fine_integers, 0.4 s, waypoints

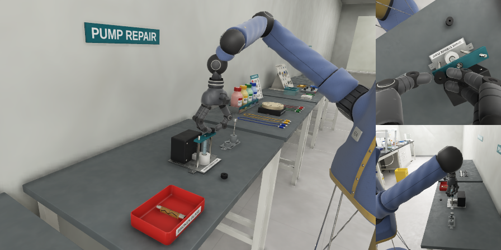R 689 -87 950, -1 0 -100, 86 50 0, 28, tips 0 -26 158, 15 25 160, -15 25 160. Camera 715 891 1289, 7 -95 -31, -99 -9 4
68904,-8679,95030,-15636,-27178,-6,2829,0,-2561,15796,1517,2544,15967,-1517,2494,15959

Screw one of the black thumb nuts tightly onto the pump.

69103,-8860,95044,-3988,-31149,43,2792,0,-2581,15896,1517,2489,16016,-1517,2394,15959
